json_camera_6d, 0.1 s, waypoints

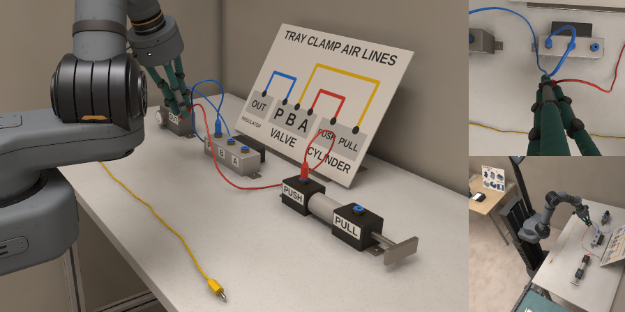R -113 -103 1141, 25 73 63, 96 -10 -26, 17. Camera 1334, 0 -92 -39
{"arm": {"position": [-0.113, -0.103, 1.141], "rotation": [0.132, -0.671, 0.729, 0.960, -0.097, -0.263], "gripper": 0.017}}

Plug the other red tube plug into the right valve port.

{"arm": {"position": [-0.101, -0.098, 1.131], "rotation": [0.068, -0.665, 0.744, 0.950, -0.184, -0.252], "gripper": 0.000}}
